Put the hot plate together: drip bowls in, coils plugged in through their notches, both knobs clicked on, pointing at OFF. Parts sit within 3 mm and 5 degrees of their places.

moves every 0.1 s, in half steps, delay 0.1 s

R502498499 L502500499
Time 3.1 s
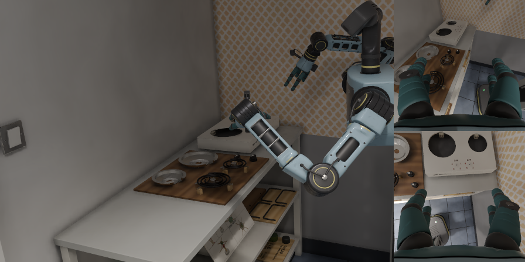C517 R603611769460583538555489583112t519434631i519566631m481566631r481434631e700581746 L536617640514543589599502483111t519566631i519434631m481434631r481566631e579642560

B501498504
B504492515
R502500499 L502498499 B508484530
B512476544
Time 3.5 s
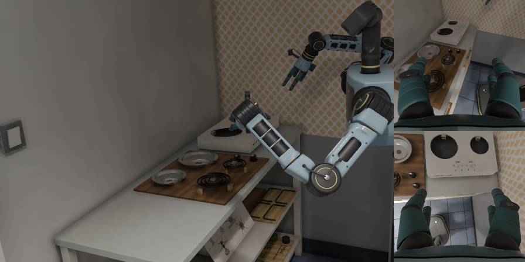C517 R599610769459583537552489584112t519434631i519566631m481566631r481434631e698581749 L536617638511542590599502486111t519566631i519434631m481434631r481566631e580642560

B515470555
B517465564
B519463570
B520462572
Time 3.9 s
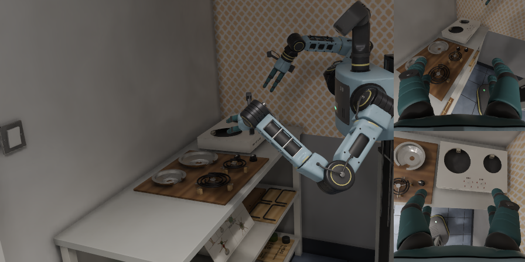C517 R573611773453583529537489592112t519434631i519566631m481566631r481434631e676581767 L533617633496543590600502504111t519566631i519434631m481434631r481566631e590642563

B520463570
B518465566
B516469558
B513474548
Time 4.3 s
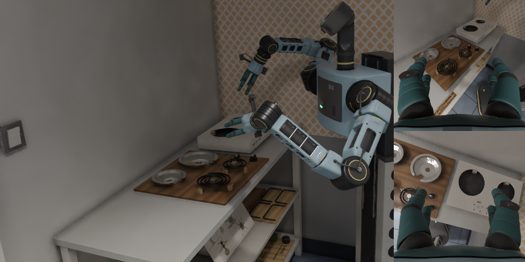C517 R541611770448584518517489598112t519434631i519566631m481566631r481434631e643581786 L532617625477543587597502525111t519566631i519434631m481434631r481566631e602642568

B509481535
B505490520
hold
hold
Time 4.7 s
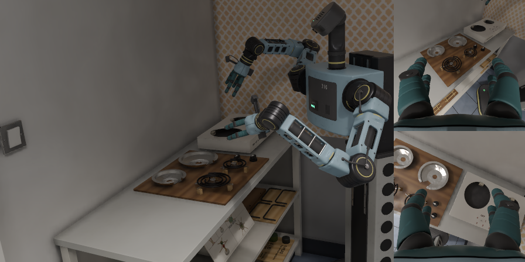C517 R528611766447584514508489599112t519434631i519566631m481566631r481434631e625581793 L532617621469543585594502533111t519566631i519434631m481434631r481566631e608642571

hold
hold
hold
hold
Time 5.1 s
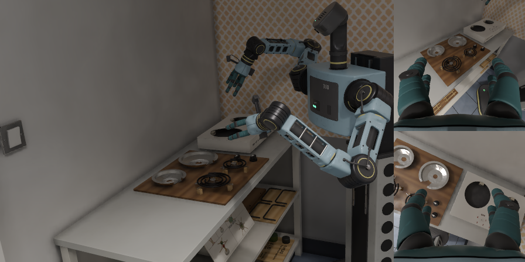C517 R529611766447583514508489599112t519434631i519566631m481566631r481434631e625581793 L532617621469543585594502533111t519566631i519434631m481434631r481566631e608642571

hold
hold
R494508487504492496500t500509500i500491500m500491500r500509500 L514498484
R480520474509480487500t500512500i500488500m500488500r500512500 L526500467
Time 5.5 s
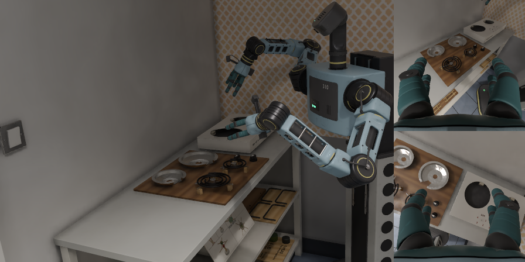C517 R529611766447583514508489599112t519435631i519565631m481565631r481435631e625581793 L532617621469543585594502533111t519566631i519434631m481434631r481566631e608642571

R462538454514466478500t500511500i500489500m500489500r500511500 L542500441
R448550436520452472500t500511499i500490499m500490499r500510499 L555500422
R439564421522440471500t500511500i500489500m500489500r500511500 L568500406
R432570413522432476500t500511500i500489500m500489500r500511500 L574500401
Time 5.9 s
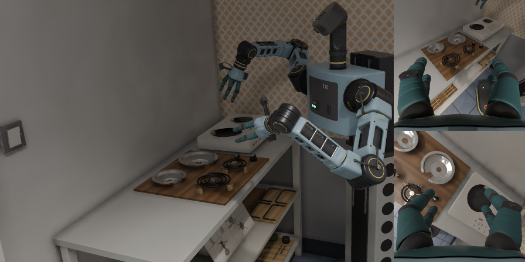C517 R522618758456589511484480597084t519451631i519551631m481551631r481449631e611579796 L539617611469542585594502534111t519566631i519434631m481434631r481566631e614642568

R429576410522428485500t500512500i500488500m500488500r500511500 L578500397
R428578408519426493500t500512500i500489500m500489500r500511500 L578500397
R427580407520426499500t500512500i500489500m500489500r500511500 L578498397e568476471
R426580405520424504500t500512500i500488500m500488500r500511500 L578498397e574462465
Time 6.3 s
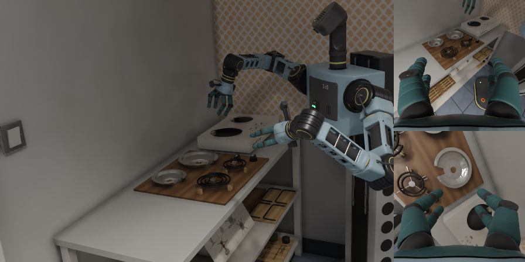C517 R509631742462592505444473578056t519465631i519538631m481538631r481462631e584591796 L552617593468542585594502534111t519566631i519434631m481434631r481566631e626641563

R426580405521424505500t500511500i500488500m500488500r500512500 L577498395e573456466
R426582405521424507500t500505500i500489500m500489500r500511500e415596437 L577498395e568454471
R426582405522424509500t500503500i500494500m500494500r500506500 L577498395e557454476
R424582406523424511500t500503499i500496499m500496499r500504499 L578500397e547458481
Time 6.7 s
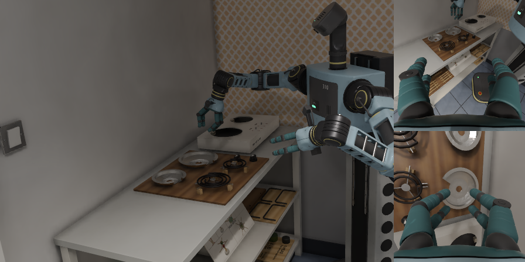C517 R496645726460592498417464542032t519476631i519525632m481525632r481475632e566611787 L565617574469542585594502534111t519566631i519434631m481434631r481566631e639634558

R424584406523424511500t500510497i500488496m500488496r500512496 L576500400e542452481
R424588408522424509500t500501500i500499500m500499500r500502500 L568500408e534454483
R426586414517428507500t500497501 L556498428e528452484
R432582422514434506500 L541498448e524454486
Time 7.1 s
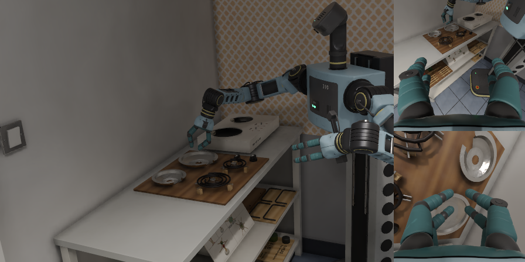C517 R482661710459591492409458497021t519481630i519519630m481519630r481481630e555622774 L577617557469542585594502534111t519566631i519434631m481434631r481566631e647627555

R447566442509450505500 L525498470e518466491
R464548462506466504500
R478530482504482503500
R488516493
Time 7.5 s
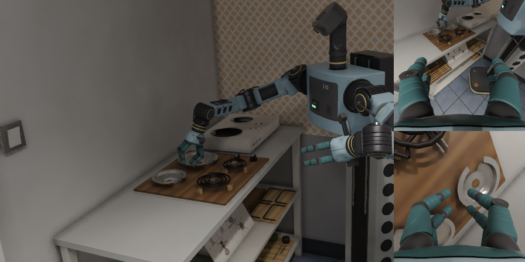C517 R474672699461591486414459470028t519478631i519522631m481522631r481478631e549627763 L581617552469542585594502533111t519566631i519434631m481434631r481566631e650622554

R496508500
hold
hold
hold
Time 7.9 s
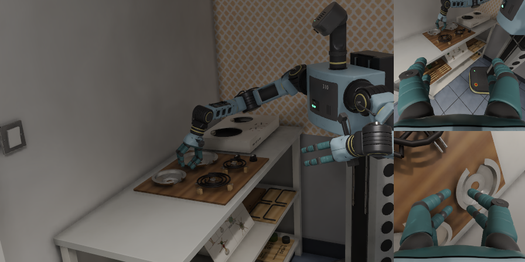C517 R472674699461591485415458468028t519478631i519522631m481522631r481478631e548628761 L581617552469542585594502533111t519566631i519434631m481434631r481566631e650621553

hold
hold
L504498503
R502498504 L504498504
L504498504
R504498503 L504498504
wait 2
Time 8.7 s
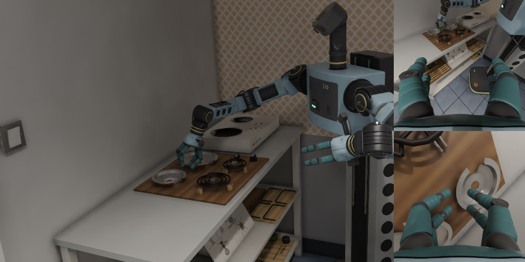C517 R473674699461591485415458468028t519478631i519522631m481522631r481478631e548628761 L581617552469542585594502533111t519566631i519434631m481434631r481566631e650622554

hold
R495510498500498500500
R487522497
R484532495498498501500
R482536495
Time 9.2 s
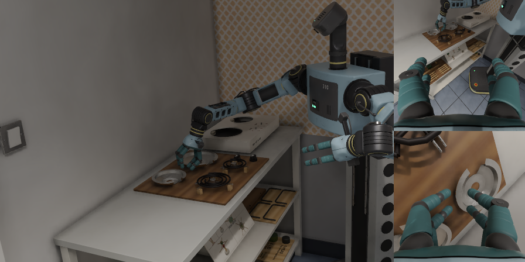C517 R472675698461591485415458467028t519478631i519522631m481522631r481478631e548628760 L581617552469542585594502533111t519566631i519434631m481434631r481566631e650622554

R484536495
R487532497
R492524497
R495514498
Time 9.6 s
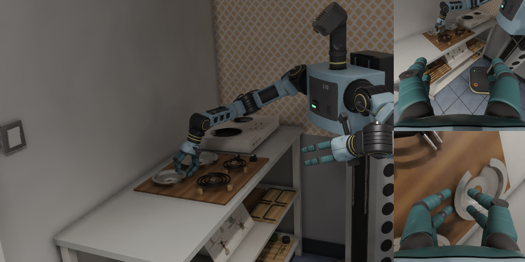C517 R468682697461591484416458467028t519478631i519522631m481522631r481478631e548630757 L581617552469542585594502533111t519566631i519434631m481434631r481566631e650622554

hold
R500502500
R501500502
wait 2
Rt500505500i500494500m500494500r500506500
hold
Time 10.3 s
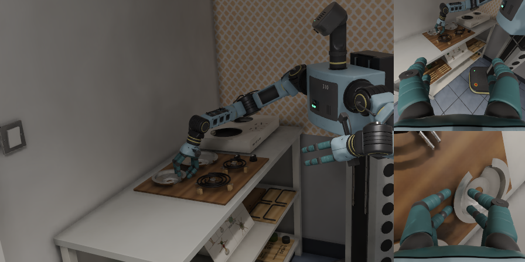C517 R468684697460591484416457467028t519478631i519522631m481522631r481478631e547631756 L581617552469542585594502533111t519566631i519434631m481434631r481566631e650622554

Rt500505500i500494500m500494500r500506500
Rt500505500i500494500m500494500r500506500
Rt500505500i500494500m500494500r500506500
Rt500505500i500494500m500494500r500506500
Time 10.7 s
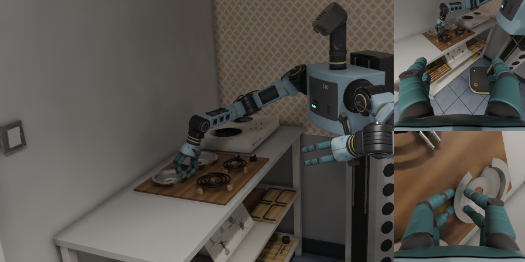C517 R468684697460591484416457467013t519485631i519514631m481514631r481486631e547631756 L581617552469542585594502533111t519566631i519434631m481434631r481566631e650622554

Rt500505500i500494500m500494500r500506500
Rt500505500i500494500m500494500r500506500
Rt500505500i500499500m500499500r500501500
Rt500503498i500494497m500494497r500506497
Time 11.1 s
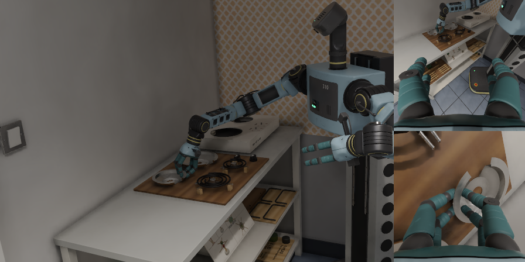C517 R468684697460590484416457467004t519490632i519510632m481510632r481490632e547631756 L581617552469542585594502533111t519566631i519434631m481434631r481566631e650622554

Ri500493496m500493496r500507496
Rr500506497
R501490502t500502499i500495498m500495498
R501472502
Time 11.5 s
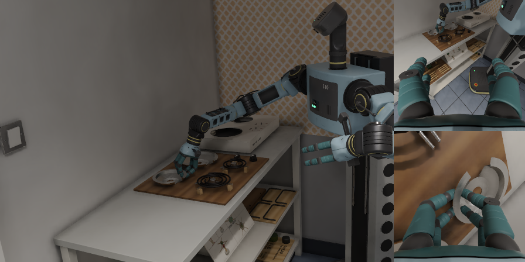C517 R468684697460590484416457467002t519490630i519509631m481509631r481491631e547631756 L581617552469542585594502533111t519566631i519434631m481434631r481566631e650622554

R506450508500502500500
R516432519500508500500
R527426540500518500500
R538430564500530500500
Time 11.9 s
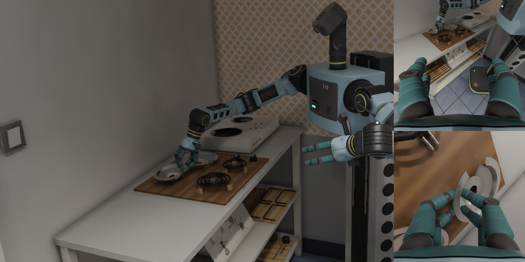C517 R469675698460590485415457469001t519491630i519508631m481509631r481492631e547629758 L581617552469542585594502533111t519566631i519434631m481434631r481566631e650622554

R544440581500540500500
R547452586502546499500
R543462588501548497500
R543470588499548498500
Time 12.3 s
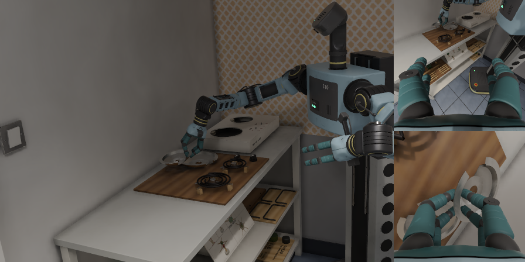C517 R476665711457590495410457490001t519491630i519508631m481509631r481492631e552625768 L581617552469542585594502533111t519566631i519434631m481434631r481566631e650622554

R541476587500548500500e533470553
R541478587500548500500
R541480587502548499500
R541482587499548498500
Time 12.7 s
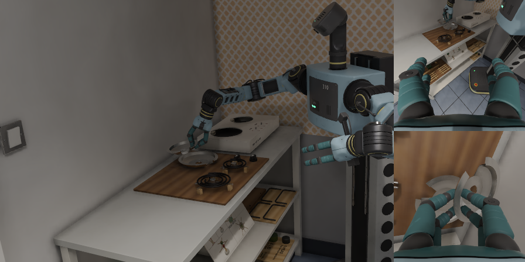C517 R483661726458590507411457515001t519491630i519508631m481509631r481492631e557620778 L581617552469542585594502533111t519566631i519434631m481434631r481566631e650622554

R541486587501548497500
R539486588500548500500
R539488588502548499500
R538488586500548500500
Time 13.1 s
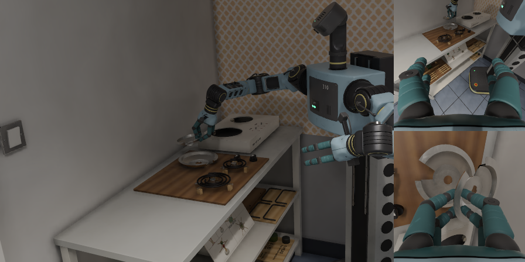C517 R490658741462591518419458540001t519491630i519508631m481509631r481492631e564614785 L581617552469542585594502533111t519566631i519434631m481434631r481566631e650622554

R537488584502548499500
R537490584502548499500
R537490584500548500500
R537492584500548500500
